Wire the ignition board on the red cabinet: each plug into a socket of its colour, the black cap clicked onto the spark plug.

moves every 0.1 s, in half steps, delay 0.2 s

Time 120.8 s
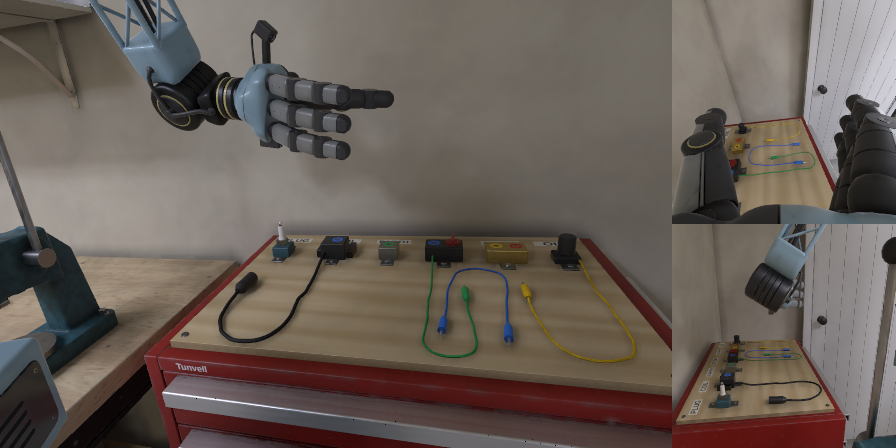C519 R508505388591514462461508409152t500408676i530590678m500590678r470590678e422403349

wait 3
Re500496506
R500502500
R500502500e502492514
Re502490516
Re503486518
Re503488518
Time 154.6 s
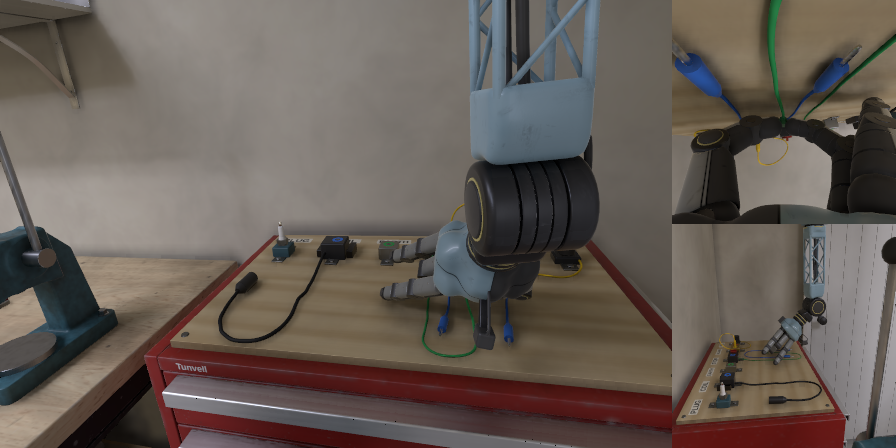C519 R542570384507567574404484524003t500485658i530608670m500511661r470603673e524408335

Ri500497502r500504498
Ri500500499
R500496500498502501500
R497486503495510509500
R496472510491522521500
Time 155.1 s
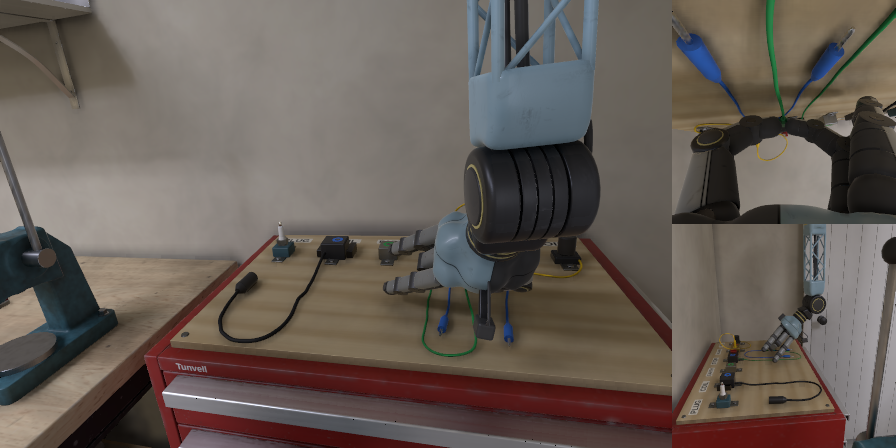C519 R542568384507567574404484524003t500485658i530602674m500511661r470605672e523407336

R494456517485536532500i500507496m500484490r500503498
R489446522482548540500t500510493m500482488
R488446524481558544500t500512492m500479486e464420486
R488454524484564545500t500514491m500477484
R492464523489568543500t500515490m500475482
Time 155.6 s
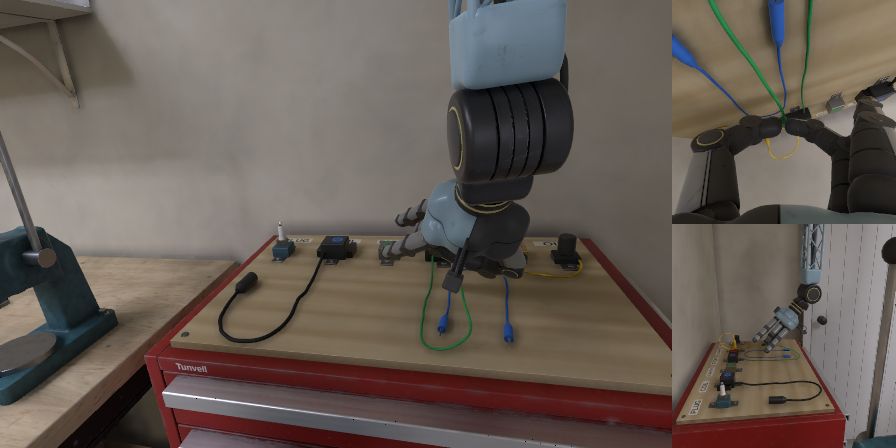C519 R541560387509576565419468549003t500485658i530604673m500511661r470605672e517394336

R490472523493570542500t500517488m500472479
R488478524495570541500
R489480522496570538500
R489480522497570536500
R488480524499572535500
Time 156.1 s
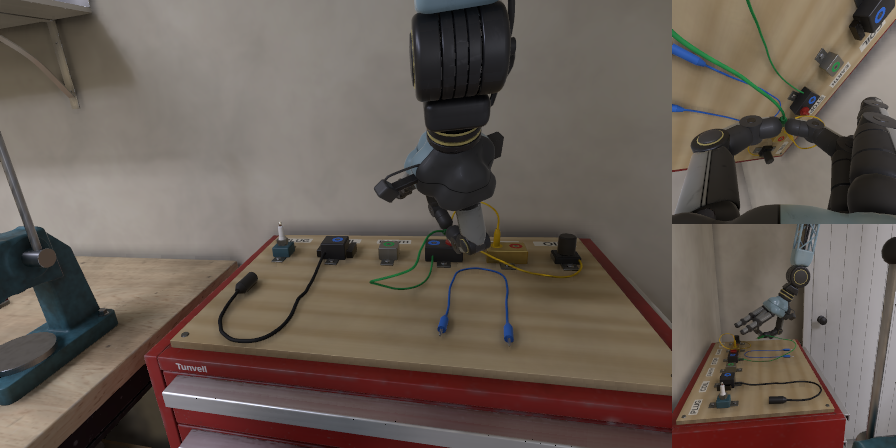C519 R538551393513585550480452586003t500485658i530607671m500511661r470605672e512381331

R486484525500574532500
R488486524501574530500
R487488527503574529500
R486492529507574527500
R486496529510576524500
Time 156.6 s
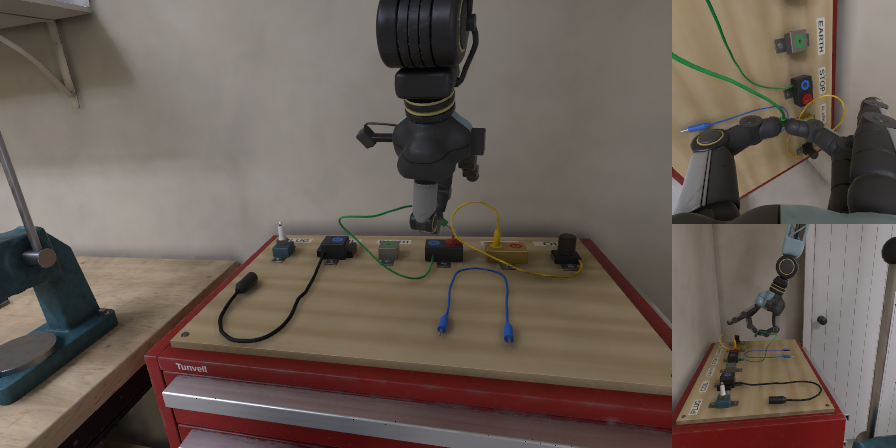C519 R536547398516590540552458574003t500485658i530607671m500511661r470605672e507376335

R485496532511576521500
R482496535515574520500
R482498535520574518500
R483500537527574513500
R480502541532572509500
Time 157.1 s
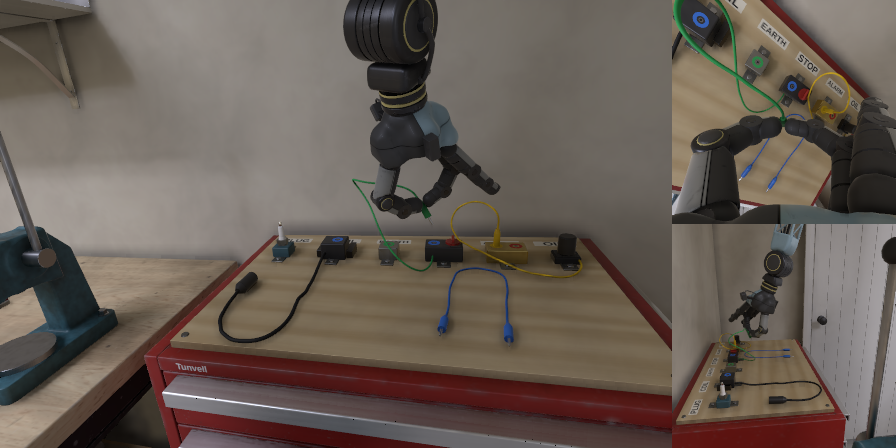C519 R532545407522591536594471516003t500485658i530607671m500511661r470605672e499375345

R473508545537570506500
R472516548542566502500
R474524547542556498500
R474532547541546494500
R476532542535534495500
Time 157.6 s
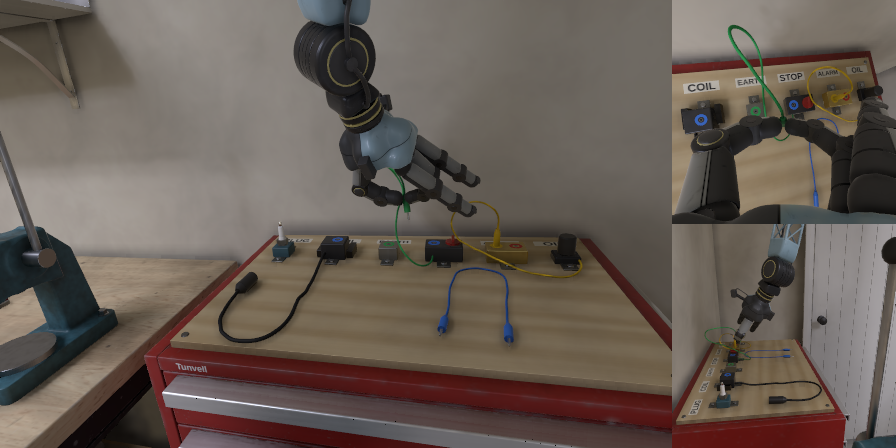C519 R526547418540581543584486448003t500485658i530607671m500511661r470605672e501382351

R481526534526522496500
R490514519516512496500
hold
Rt500514491i500500499m500476484r500502499
Rt500512493i500498501m500480488r500500499
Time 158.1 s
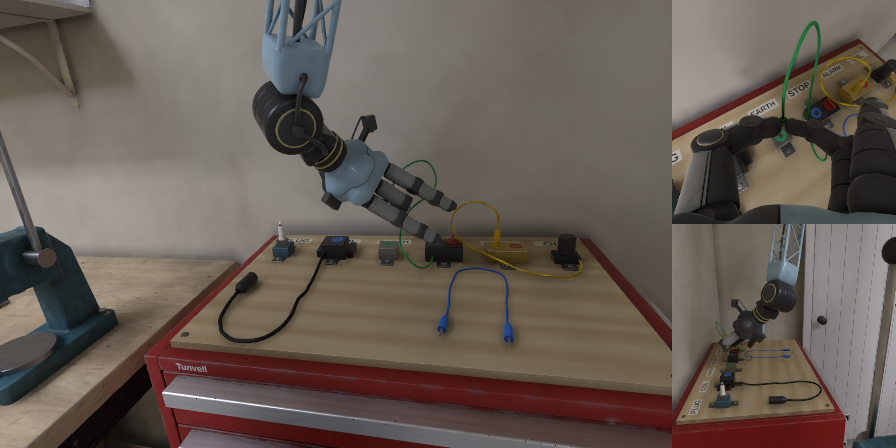C519 R522553428556567549565501424003t500485658i530607671m500511661r470605672e508401357

Rt500509495i500499500m500485491
Ri500503498
Ri500506496r500495503
Rm500485491r500493504
R499502498
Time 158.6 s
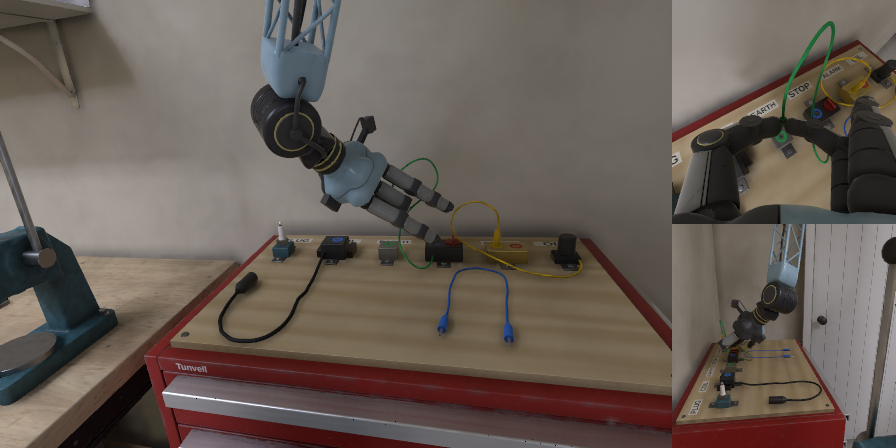C519 R522553428556566549565501424003t500485659i530601675m500511661r470604672e508401357

R494508496499500503500i500506496r500498501
R488516492
R488522492497500503500r500499500
R491524495497500503500
R495522498497500503500
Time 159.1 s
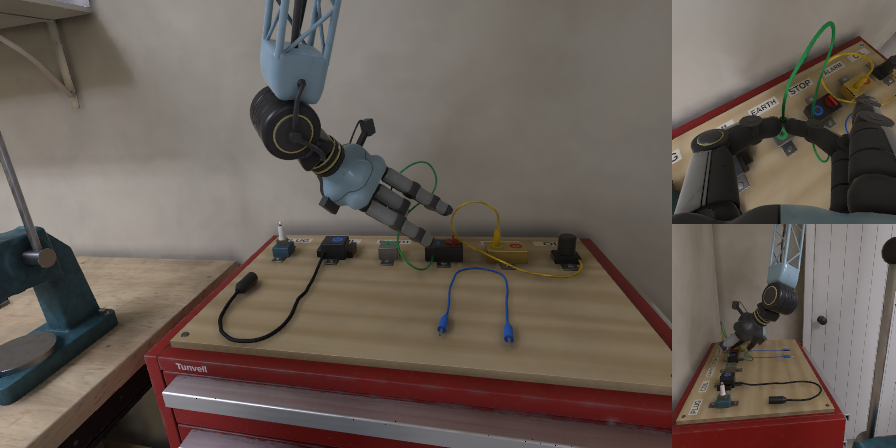C519 R521555427556567549565502424003t500485659i530602674m500511661r470598675e508402357

R497520499r500498501
R500516500
R500514500
R499514498
R499512498
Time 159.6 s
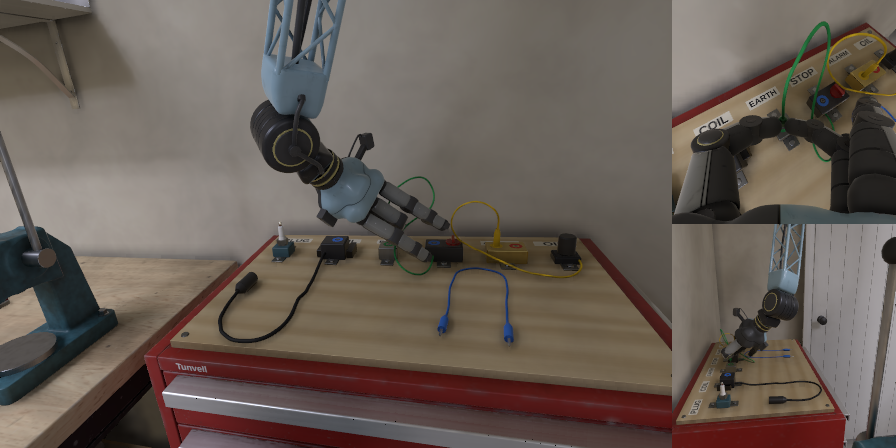C519 R520560427554569548565501424003t500485659i530602674m500511661r470596676e509406358

R500508500
Rt500511494m500482489r500499500
Rt500513492m500479486
Rt500514491m500477484
Rt500516490m500475482
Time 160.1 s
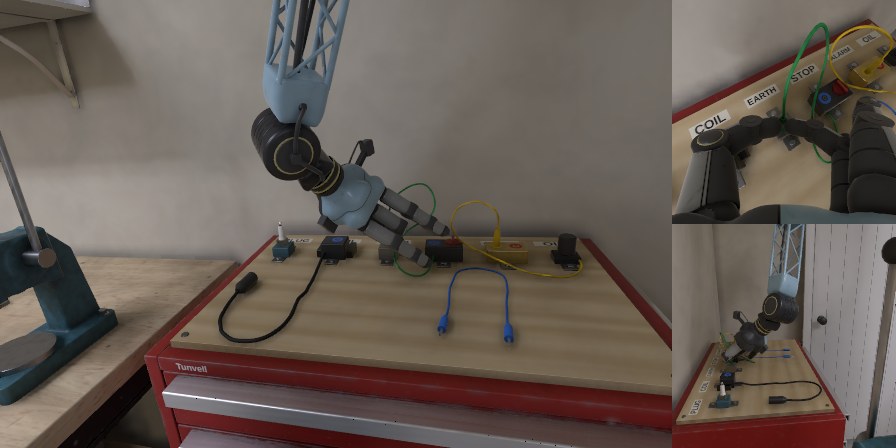C519 R520563427554569548565501424003t500485659i530602674m500511661r470595676e509409359

Rt500515490i500505497m500476483r500499500
R500502500t500512493i500504498m500481488r500497501
Rt500514491i500504497m500478485r500499500
R500506500t500516490m500475483
R500508500t500518488i500501499m500472479r500502500
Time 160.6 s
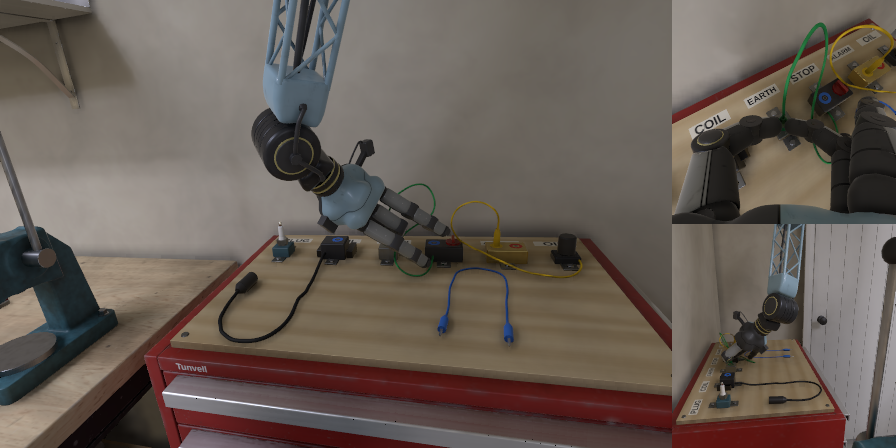C519 R520563427554569548565501424003t500485659i530605672m500511661r470593677e509409359

R500510500t500520487i500497502m500469477
R500512500t500521485i500495503m500467474r500501500
Ri500496502
Ri500499500
Ri500499500
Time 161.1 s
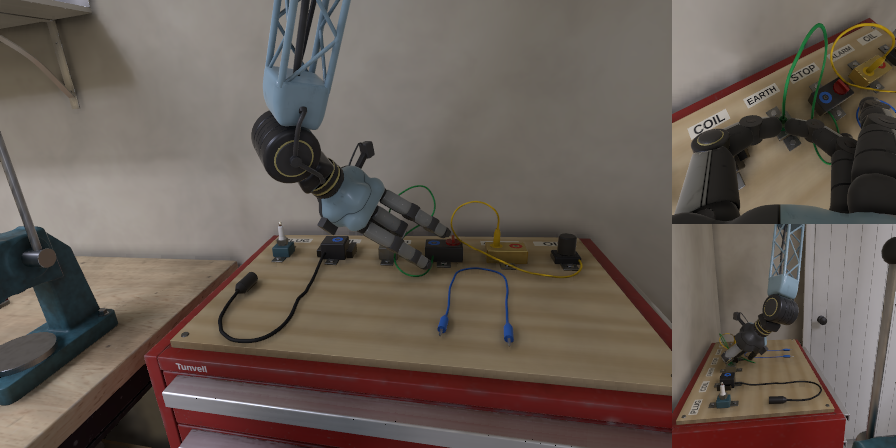C519 R519564427554569548565502424003t500485659i530603673m500511661r470594677e510410359

Ri500497501
Rr500501499
R500508500t500515490i500505497m500475482r500508496
R500504500t500504496i500516490m500493493r500519490
R500502500t500495499i500516490m500506498r500521488
R500500500500500500500t500494500i500516489m500508499r500516489
R503500503504500494500t500493500i500513490m500509500r500510492
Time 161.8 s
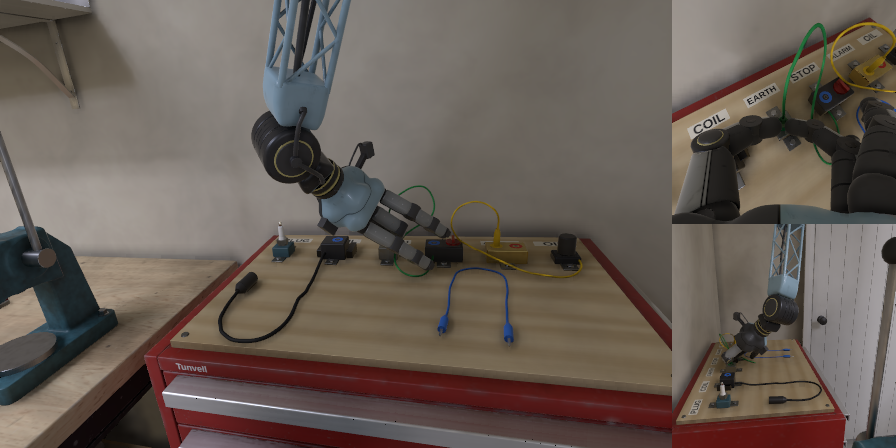C519 R519564427554569548565501424003t500485658i530609669m500511660r470607670e510409359

R507500506508500488500t500496500m500505501r500510492
R510504509509500485500t500499500m500501500
R508504510508500488500
R504500505505500491500
hold
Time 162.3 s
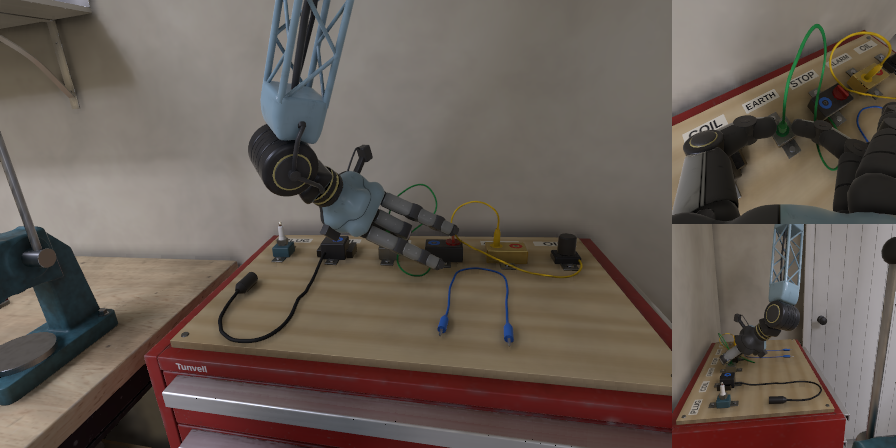C519 R521564428559563551565500424017t500479658i530624658m500519660r470624658e510413361

hold
Rt500502500m500499500
Rt500505500m500496500
Rt500505500
Rt500504500m500496500
Rt500499500m500496500
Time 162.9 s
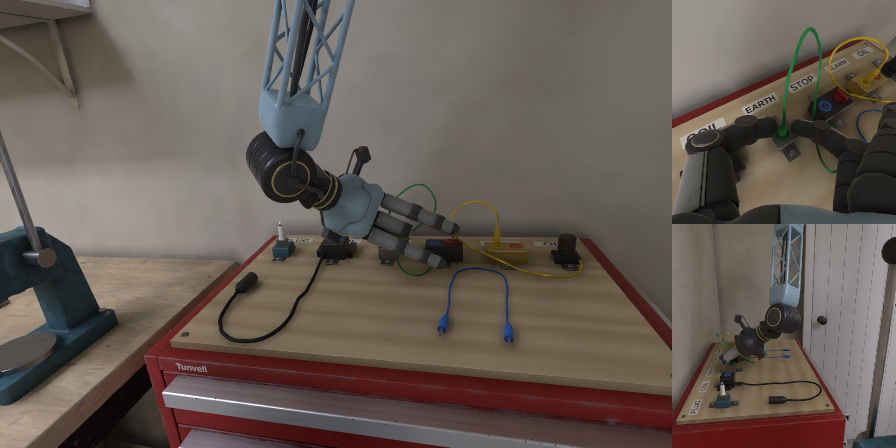C519 R522564428561560552565500424012t500482658i530624657m500517660r470624657e510416362

Rt500499500m500499500
Rt500507496i500497503m500488494r500498502
Rt500515491i500493506m500478486r500495505
R500502500t500521486m500470478r500492506
R500508500t500520487i500492506m500471479r500492507
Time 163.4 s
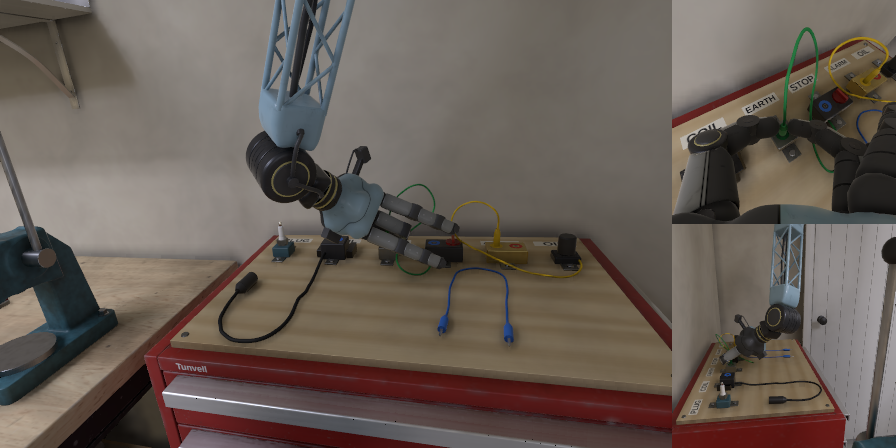C519 R522564428561560552565500424007t500483658i530624658m500513660r470624657e510416362

R499514498t500519488i500492506r500492506
R499520498i500492506m500471480r500492506
R499526498i500492505r500492505
R499530498i500492505r500492505
R498532496t500518490i500493504m500471481r500492505
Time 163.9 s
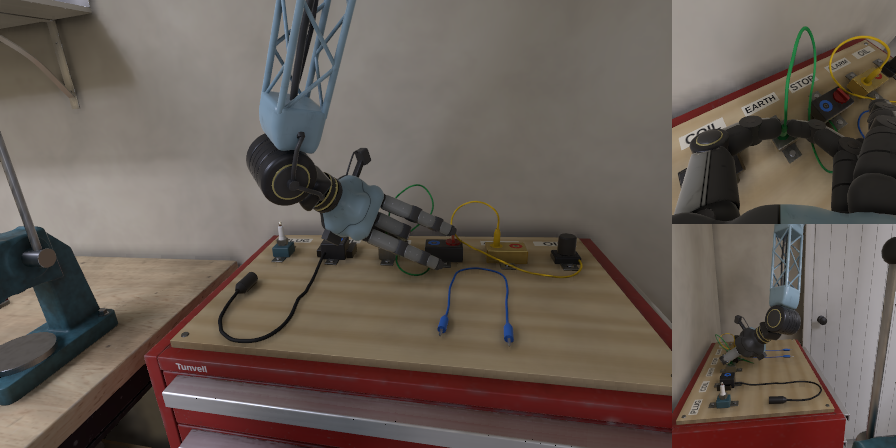C519 R522565429561560552565500424003t500486656i530612667m500512658r470612667e510417362

Ri500492504r500492504
hold
R498528494i500494503r500496502
Ri500494503r500495502
hold
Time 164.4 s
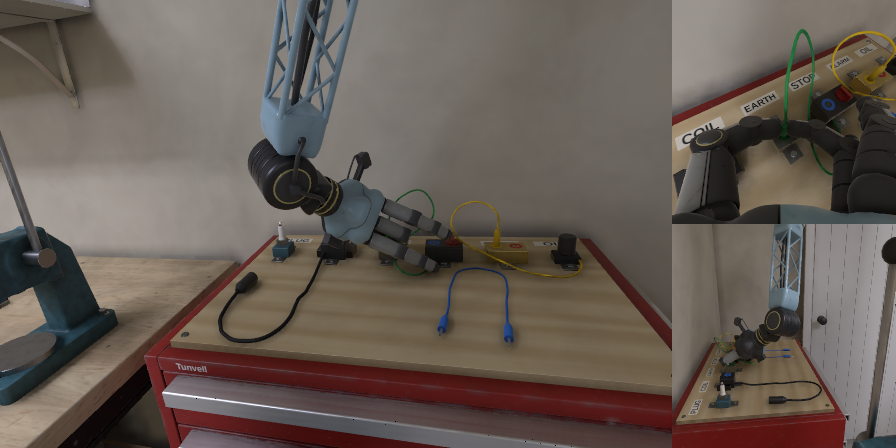C519 R522566429561560552565500424003t500486655i530600674m500512657r470600674e510418363

hold
hold
hold
R498518494
R498512494
R498504496
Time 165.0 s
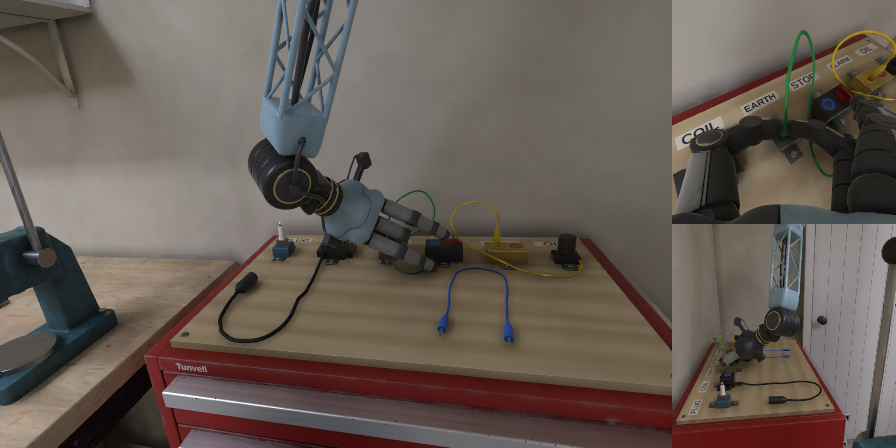C519 R522566429561560552565500424003t500486655i530595676m500512657r470596675e510418363

R498498496
R498498496
hold
hold
Rt500517490i500503498m500473482r500502499
Rt500509495i500514492m500485491r500513493
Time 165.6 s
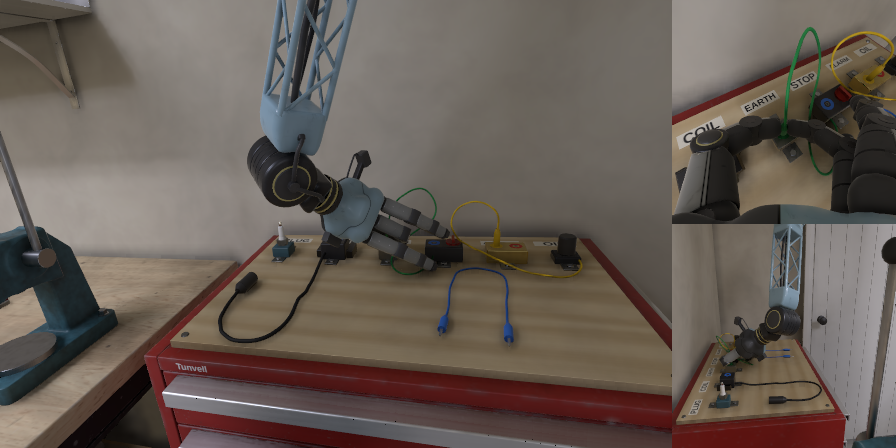C519 R522566429561560552565499424004t500485656i530595676m500512659r470596676e510417363

Rt500499500i500522487m500499499r500520488
Rt500496501i500521487m500504501r500522486
Rt500496501i500515489m500505501r500518487
Rt500496501i500510492r500510492
Rr500505496
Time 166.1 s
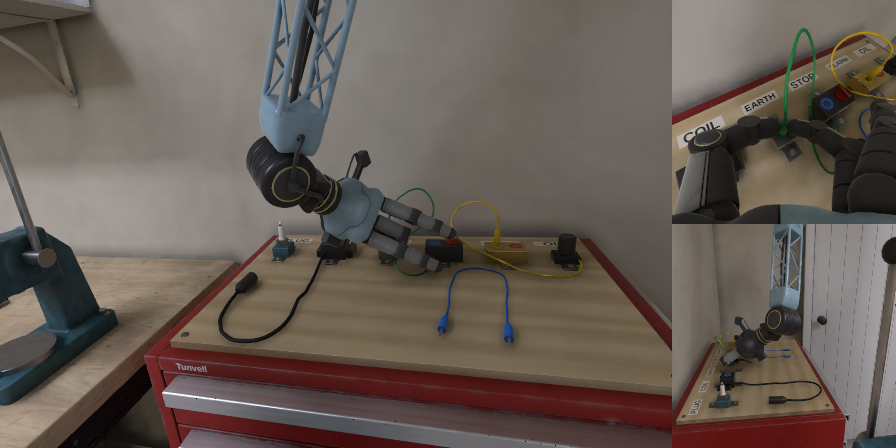C519 R521566428561560552565500424010t500482657i530618662m500516660r470620661e510417363

Rt500499500i500504497m500501500r500502498
R491496495t500497500m500502500
R477488481m500502500
R470478463m500502500r500504497
R471470445r500505496
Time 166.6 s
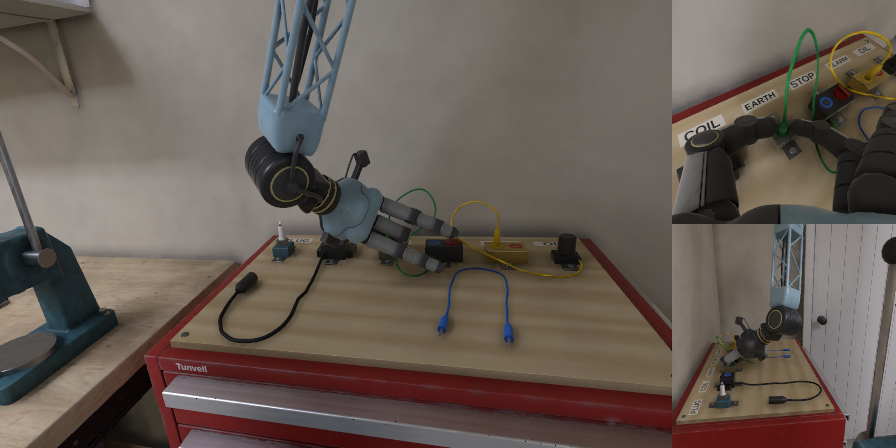C519 R520565427561560552565500424016t500479658i530625657m500519660r470622660e510417362

R485460431487500495500
R507450422465498484500r500500499e464422506
R522448426445494475500e433408527
R530454436430492470500r500502498
R534460445424492473500r500503497
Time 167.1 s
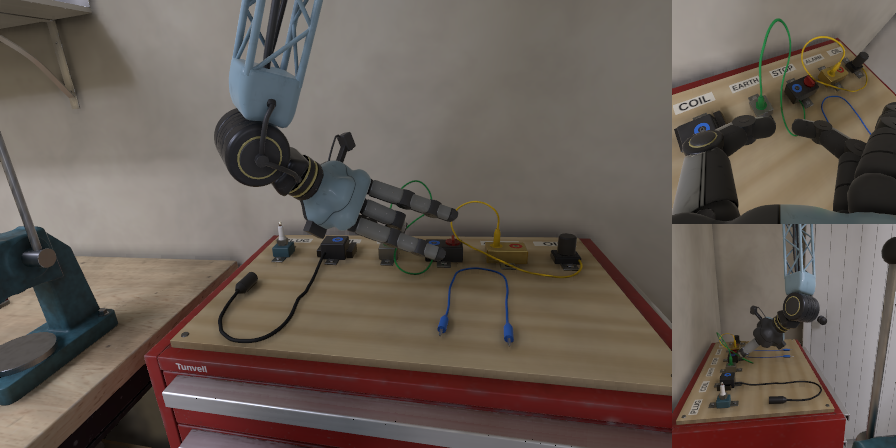C519 R517555410565563543566483427019t500478658i530625657m500520660r470622659e507405361

R531468455429494484500r500503497
R528476458434498492500r500505496e429458533
R527482461436498498500r500503497e444472527
R525490466441500504500e445482529
R523496471447500508500r500505496e454490525
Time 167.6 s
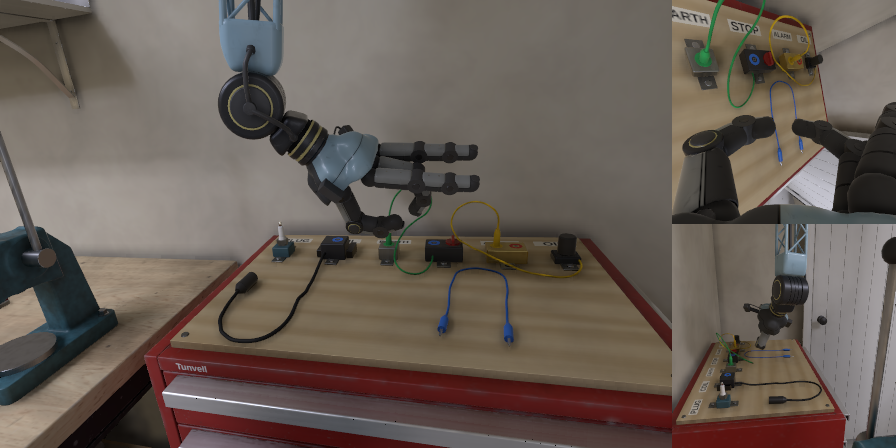C519 R526546394573568504564433462019t500477658i530625657m500520660r470621660e482386373

R522496474451500511500r500505496e473500518
R523496471451502513500e497508508
R525498471456506520500
R528502467461510527500
R530502466464512528500
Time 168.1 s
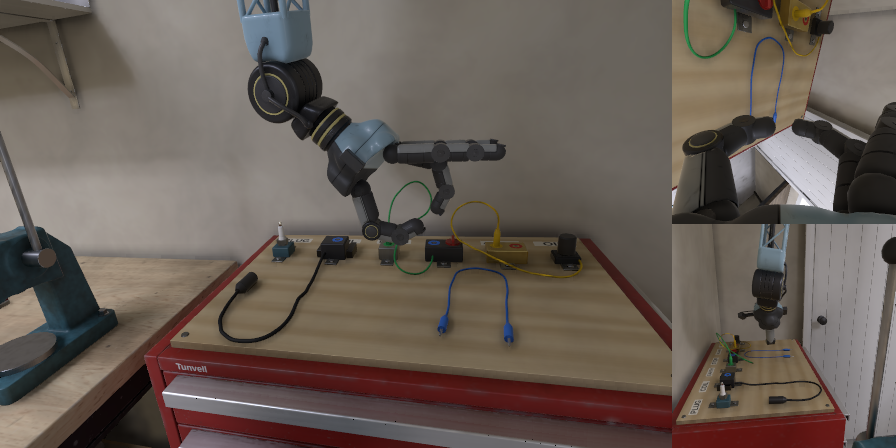C519 R531545386567570475570429491019t500477658i530625657m500520660r470624657e477385376

R530502462465512530500
R534508456468520537500
R540514449472528544500
R545526445480534547500
R546542443490542545500
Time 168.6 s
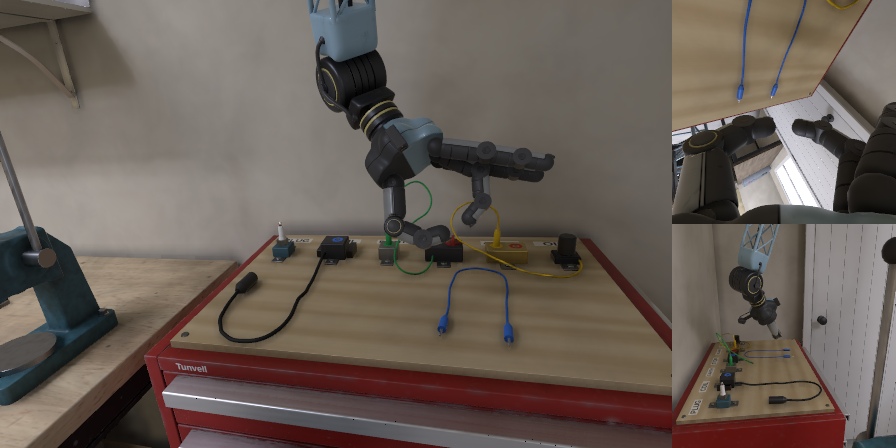C519 R539547376540573445587451499019t500477658i530625657m500520660r470625657e491390368

R543554446497546540500
R535552453498540531500
R523538467498528522500
R509518485500514511500
hold
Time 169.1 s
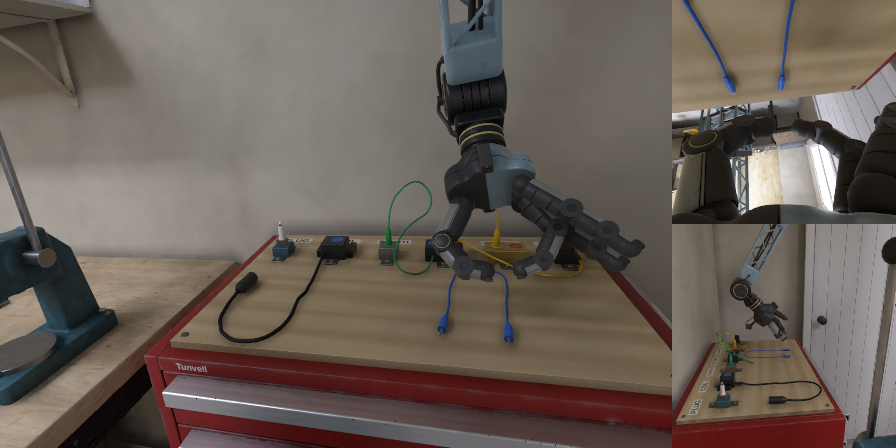C519 R548559361488575434593485467019t500477658i530625657m500520660r470625657e519415348

hold
hold
hold
hold
hold
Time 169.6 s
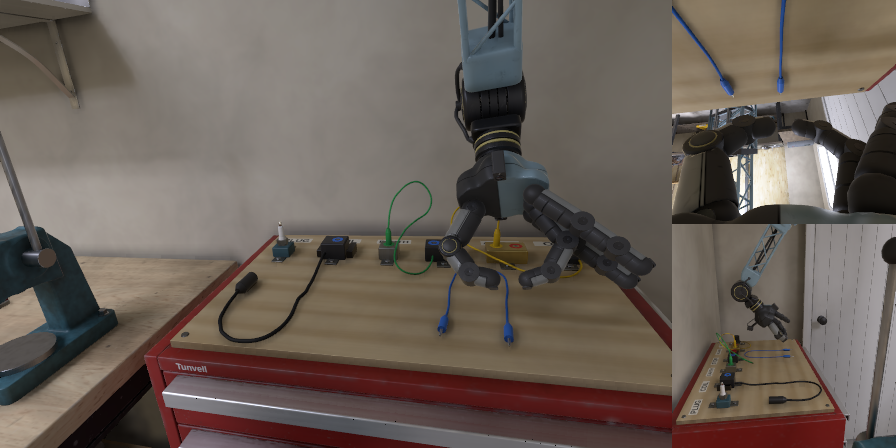C519 R549559361486575435593486465019t500477658i530625657m500520660r470625657e520416347

R502522499494502500500
R504544500487502501500
R505556502486502502500
R506550504488502503500
R502542499492502501500
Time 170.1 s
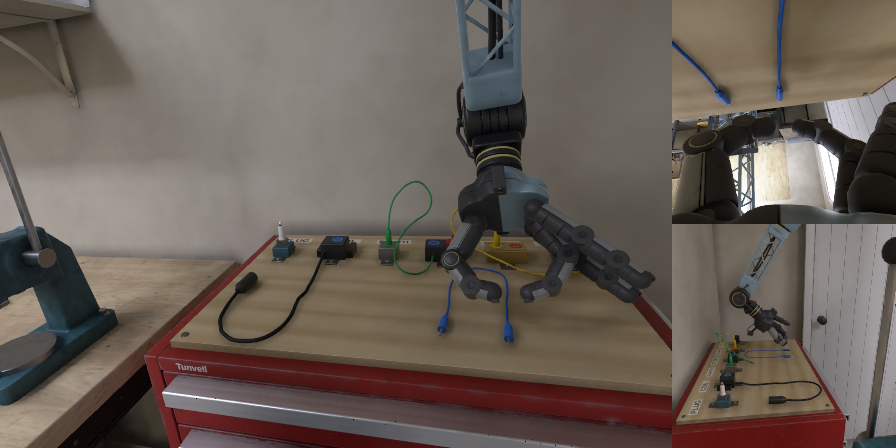C519 R549565361485571431592485465019t500477658i530625657m500520660r470625657e520422350

R501534497
R500524500
R498518501
hold
Rt500503501m500496500
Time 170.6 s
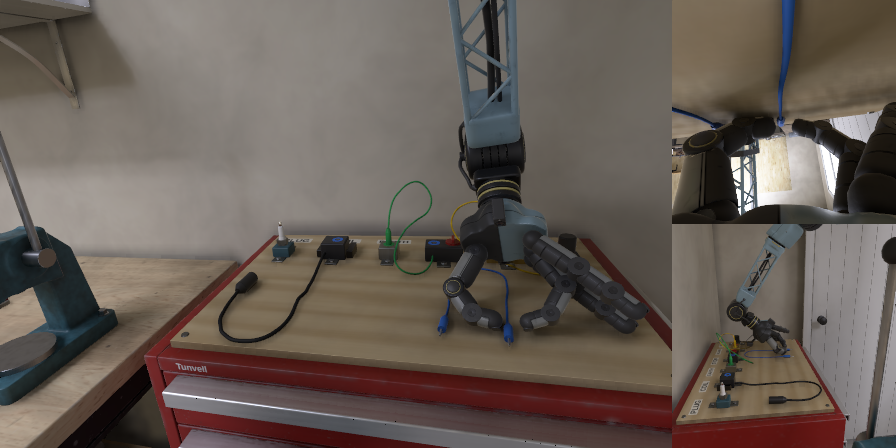C519 R550574361483567428592484464019t500478657i530625657m500520660r470625657e520436353

Rt500504501m500495500
Rm500495500
Rt500503501m500495500
R504508498t500503501m500495500
Rt500503501m500495500
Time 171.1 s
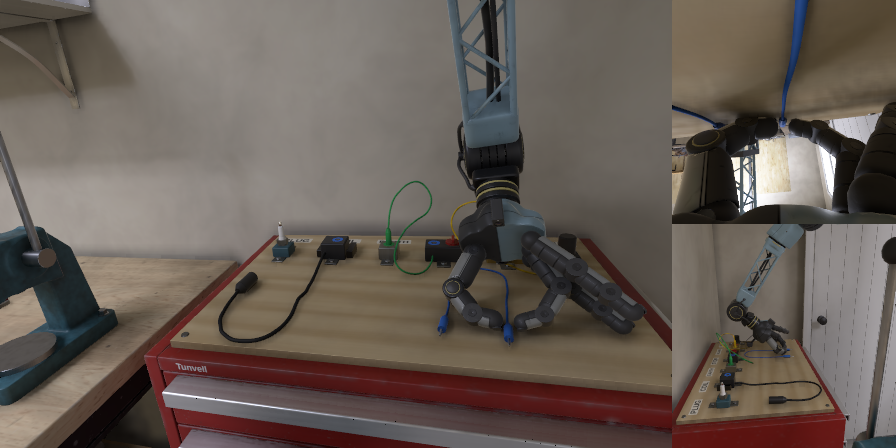C519 R549574361483567428592485465011t500481657i530625657m500515660r470625657e520437353

Rt500503501m500495500
Rt500503501m500495500
Rt500499500m500499499
Rt500505497i500498502m500490493r500497502
Rt500511493i500494505m500480486r500494505
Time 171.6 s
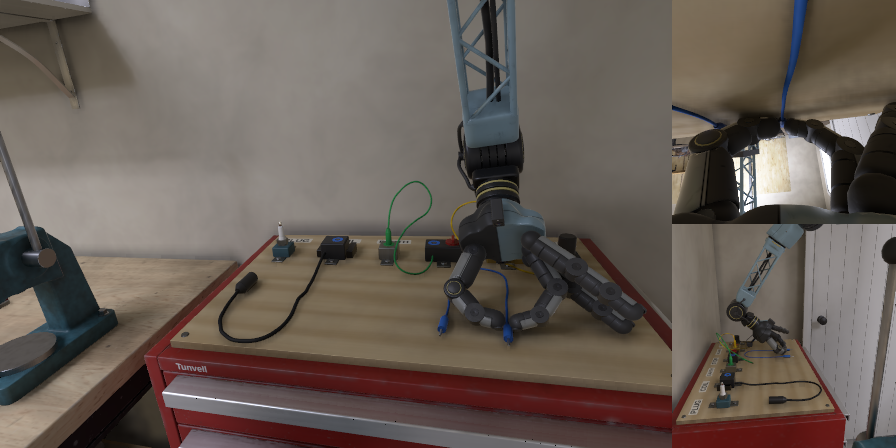C519 R550574361483568428592485465004t500483657i530625657m500510661r470625657e520437353

Rt500516491i500491508m500474481r500493506
R502502499i500492507r500492506
R502496499t500517491i500492506m500473481r500492506
R501490497i500491507m500473480r500492506
R499484498i500491506r500492505
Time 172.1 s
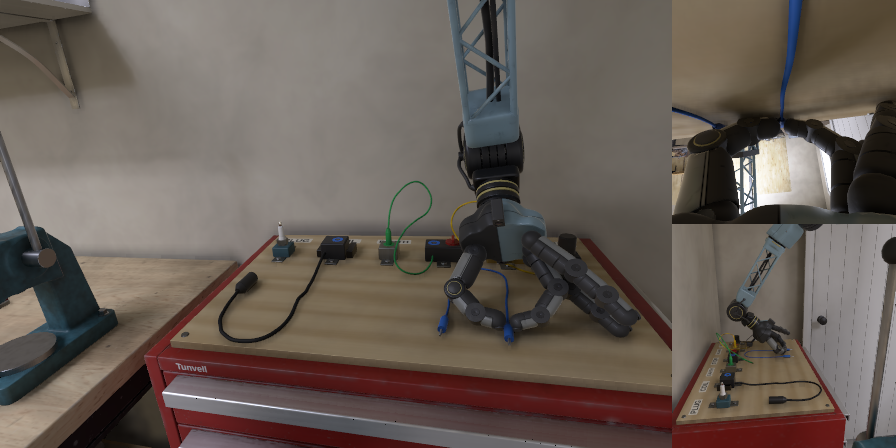C519 R550574361484568428592484465003t500483657i530619662m500510661r470616664e520436353

R497478499r500492505
R500474500t500515491i500497502m500474481r500492505
R500478500t500512493i500492504m500479485r500492505
Rt500508495i500492505m500484489r500492505
Rt500507496i500494503m500486491r500493504
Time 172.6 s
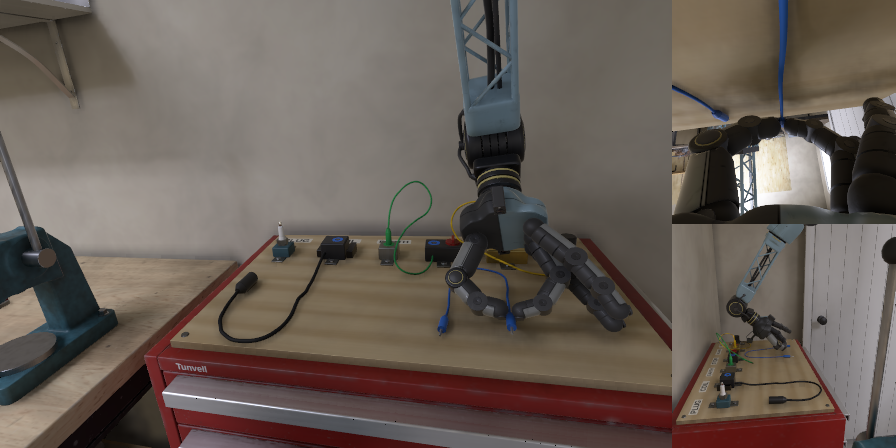C519 R550569361484567428592484465003t500484658i530607671m500510661r470603672e520431352

R500500500i500495502r500496502
Ri500498501r500499500
R498488505500494500500i500497501e491486510
R495466515501484502500i500497501r500499500e482462518
R492442533503468501500t500508495m500485490e469432525
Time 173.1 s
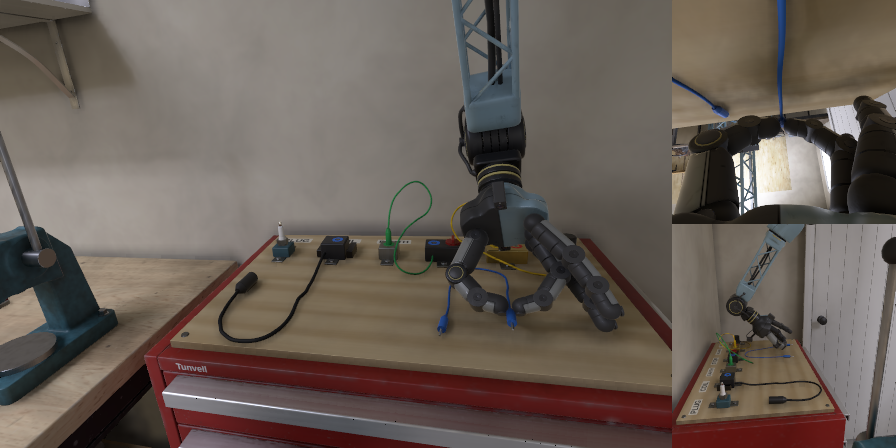C519 R550568361484567428592484465003t500483658i530599675m500510661r470597676e520431352

R491422551506450498500t500508496i500497501m500486491r500498501
R486420566506436489500t500508495m500485490
R482432578507428480500t500510494i500499500m500482488r500499500
R481452581515440468500t500508495i500499500m500485490r500498500
R483472576528462456500t500510494m500482488r500499500
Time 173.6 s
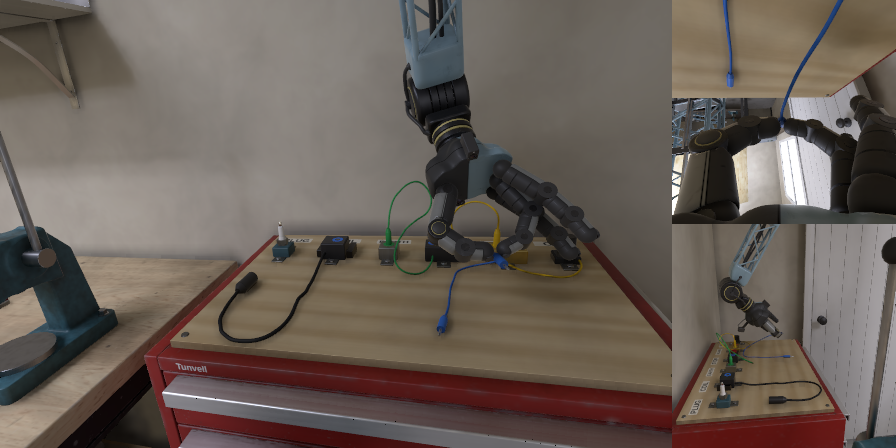C519 R548550375523570433597478511003t500483658i530594676m500510661r470595676e506407363

R486484566537480453500t500512493m500480486
R488492555542494459500t500514492i500501500m500477484r500501500
R491496547544504465500t500515490m500475481
R494498539547510468500t500517489m500473479
R495500535550514473500
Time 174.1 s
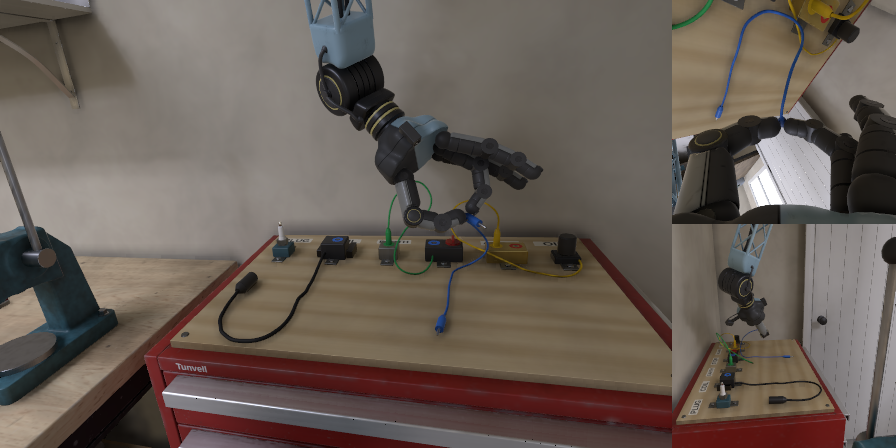C519 R546545392558570459580443516003t500484658i530594676m500510661r470594676e489394372

R496500532550518480500t500518489m500471479
R497500529553520481500e491488499
R496500528554522484500e523494478
R494502528557522487500e555502456
R497502529558524489500e557504455
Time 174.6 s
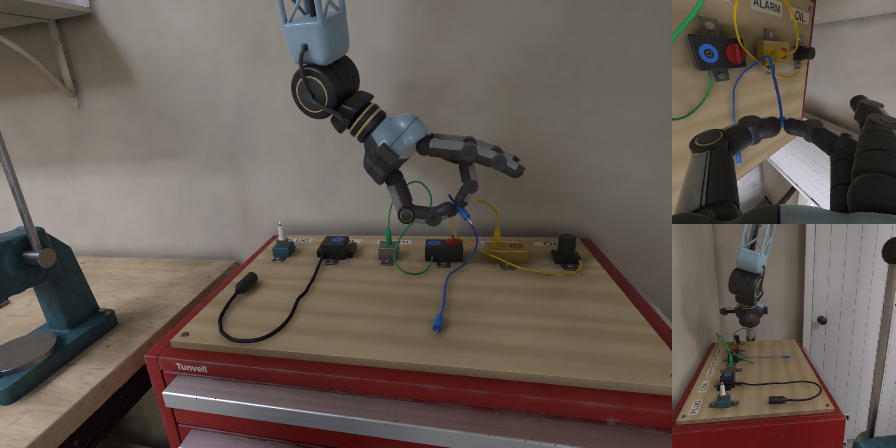C519 R545545401569570481565428474003t500484658i530595676m500510662r470595676e482390376

R498506533560526493500e542510470
R496510538561528497500e532512478
R495514541565528500500e536518477
R497516540566530503500e546526470
R498520542563530507500
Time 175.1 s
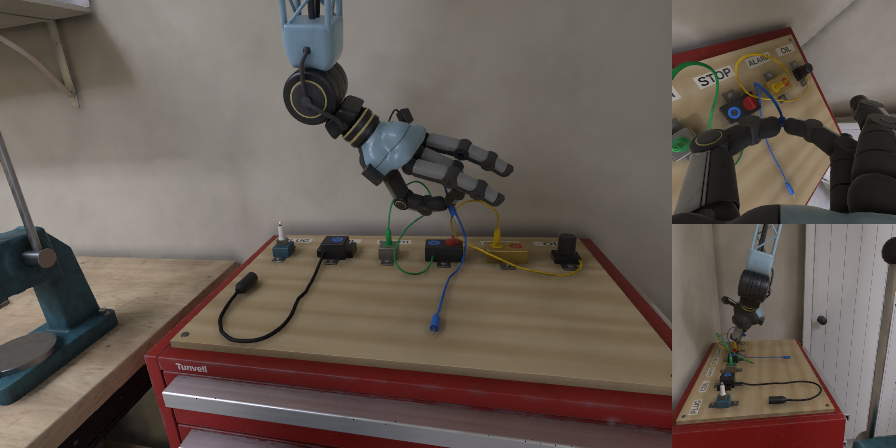C519 R543547411572569502548452426003t500484658i530595676m500510662r470595676e493392367

R497520540558528509500
R496514532547522509500e528524484
R499508520533514506500e517514489
R500504511516506502500
Rt500517489i500499500m500473480r500499500
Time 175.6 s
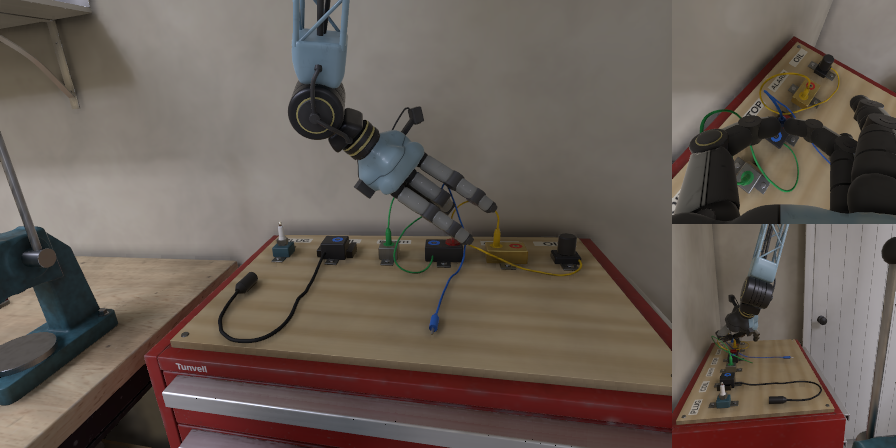C519 R543551421570569519528498404003t500484658i530595676m500510662r470595676e503399361

Rt500514492i500496501m500477485r500496501
Rt500511494i500495502m500482489r500495502
Rt500510495i500498501m500484490r500498501
Ri500501500r500501500
Ri500503499r500503499
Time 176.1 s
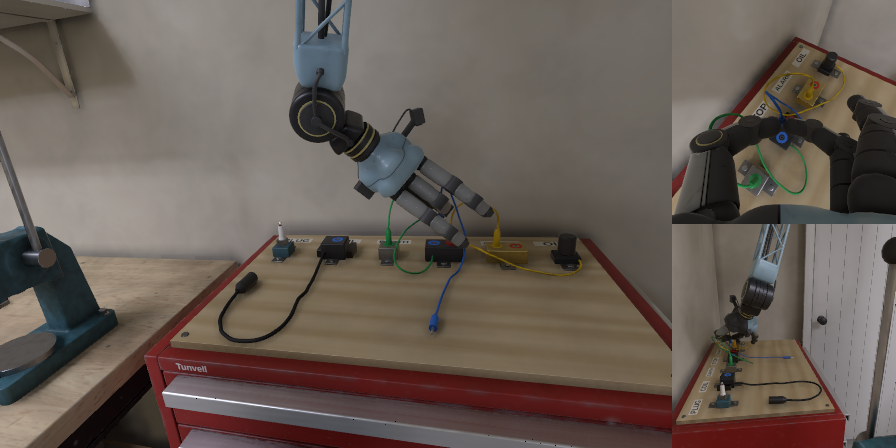C519 R543552422570568521526502404003t500484659i530591678m500510662r470591678e504400361

hold
R497502499
R488510496
R481518495
R481522497503500501500
R487522499
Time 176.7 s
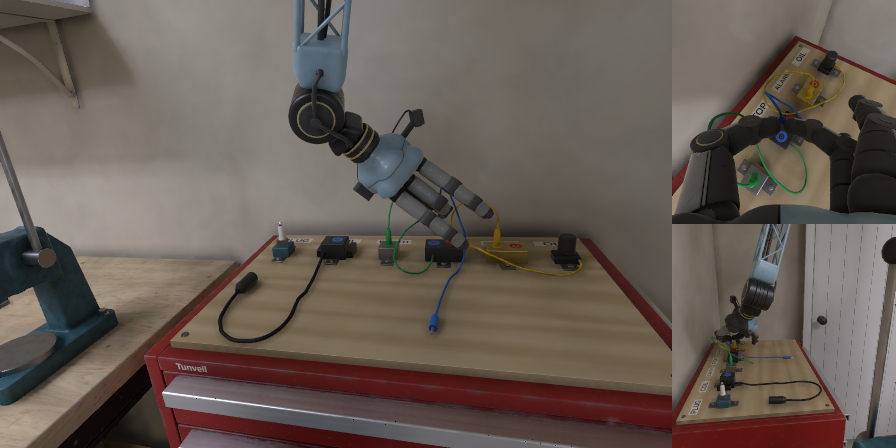C519 R542553422570568521526502404003t500484659i530593677m500510662r470593677e504401361

R495520498
R497520499
R500518500
R500514500
R500512500
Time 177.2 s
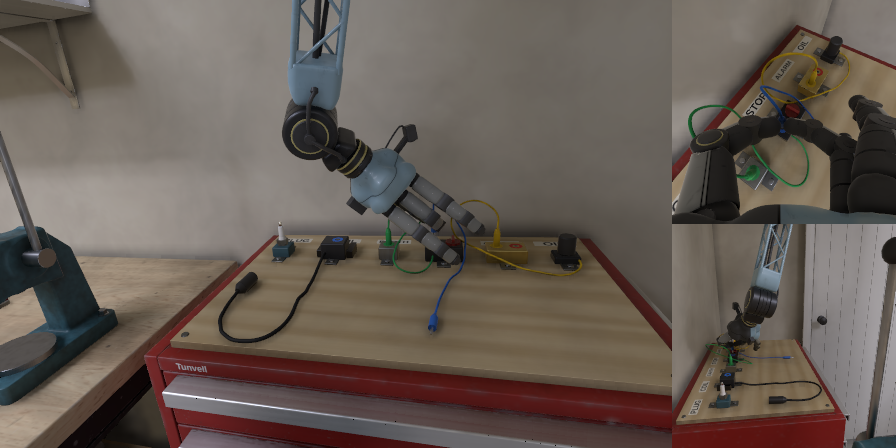C519 R539558421570568522526503404003t500484659i530593677m500510662r470593677e505405363

R498512501
hold
Rt500511494i500501499m500482489r500501499
Rt500513492m500480486
Rt500514491m500477484
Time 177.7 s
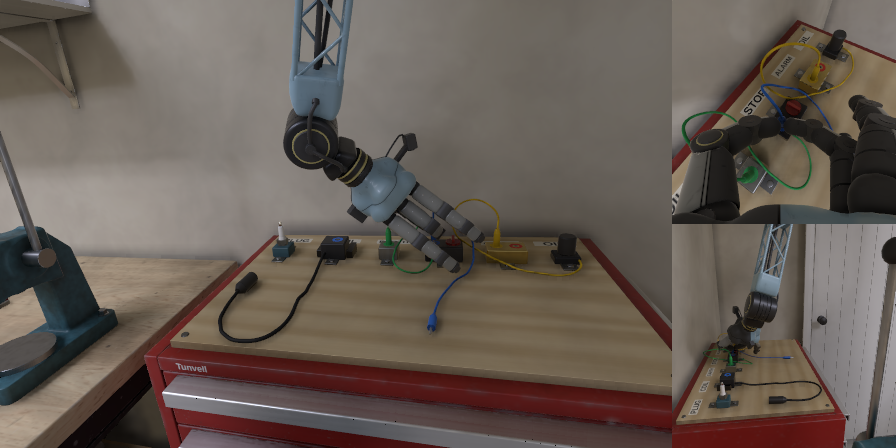C519 R539561421570568522526503404003t500484659i530593677m500510662r470593677e505408364

Rt500516489i500501500m500474481r500501500
Rt500518489m500472480
Rt500520486m500469475
R500502500t500522485m500466473
R500504500t500522484m500466472
R499506498
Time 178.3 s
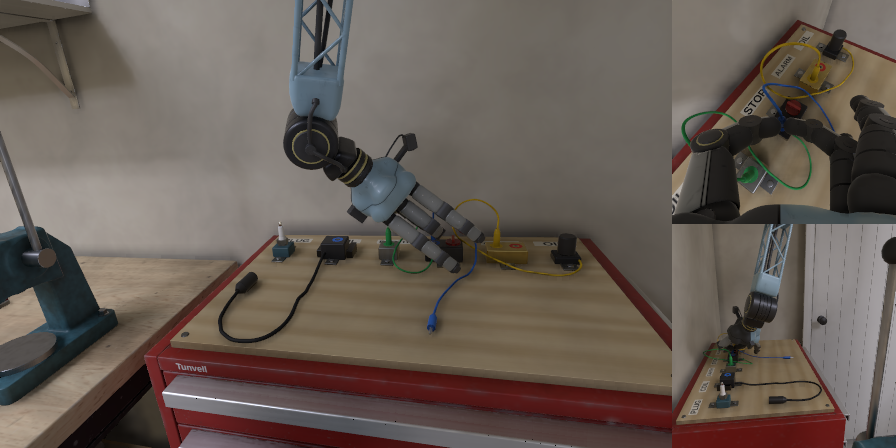C519 R539561421570568522526503404002t500484659i530595676m500510662r470595676e505408364

R499508498
R500508500
R500510500
hold
R497508499
